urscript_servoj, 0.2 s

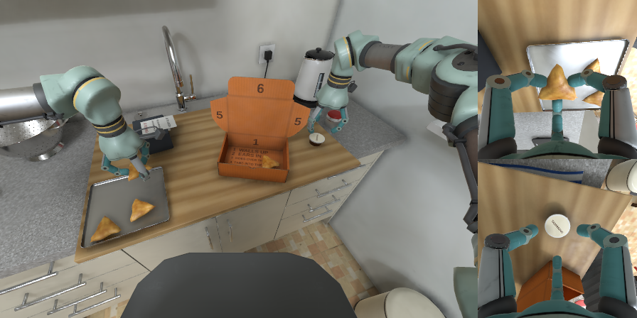R joints 106 25 -126 51 -88 93 -11, 649 -286 113, 0 0 -100, -100 -2 0, 70, tips 0 -43 147, 37 21 147, -37 21 147. L joints 105 55 -106 114 -115 101 -106, 449 280 106, 0 0 -100, -68 -74 0, 36, tips 0 26 132, 22 -13 132, -23 -14 132. Torso joints 402. Base. Head 0 47. Camera 106 1 526, 68 0 -73, 0 -100 0
servoj([1.8495, 0.4316, -2.1914, 0.8816, -1.5396, 1.6313, -0.1904]) # right
rq_move(130) # right
set_thumb([0.000, -0.043, 0.147]) # right
set_index([0.037, 0.021, 0.147]) # right
set_middle([-0.037, 0.021, 0.147]) # right
servoj([1.8410, 0.9513, -1.8451, 1.9875, -1.9998, 1.7561, -1.8477]) # left
rq_move(190) # left
set_thumb([0.000, 0.026, 0.132]) # left
set_index([0.022, -0.013, 0.132]) # left
set_middle([-0.023, -0.014, 0.132]) # left
set_torso([0.402])
set_base([0.000, 0.000, 0.0000])
set_head([-0.0005, 0.8185])

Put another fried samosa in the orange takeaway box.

servoj([1.8471, 0.4294, -2.1915, 0.8760, -1.5389, 1.6327, -0.1941]) # right
rq_move(129) # right
set_index([0.038, 0.022, 0.147]) # right
set_middle([-0.038, 0.021, 0.147]) # right
servoj([1.8446, 0.8842, -1.7767, 1.9496, -1.9918, 1.8331, -1.4621]) # left
rq_move(217) # left
set_thumb([0.000, 0.023, 0.131]) # left
set_index([0.017, -0.009, 0.130]) # left
set_middle([-0.019, -0.011, 0.130]) # left
set_head([-0.0030, 0.8177])
